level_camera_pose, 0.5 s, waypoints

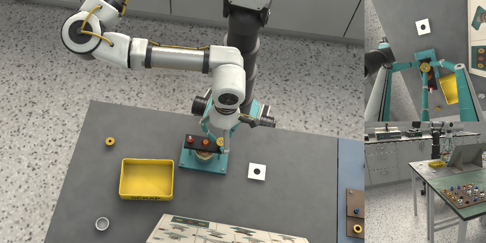R 103 1152 574, 1 100 0, -80 1 -59, 29, tips 0 -23 198, 18 10 198, -17 10 198. Base. Camera 2065, -1 87 49, 100 1 0
R526788394501600500420501441029t500500500i500500500m500500500 B500500500

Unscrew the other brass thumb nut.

R526788394500600500424500435010t500510498i486493496m513493496
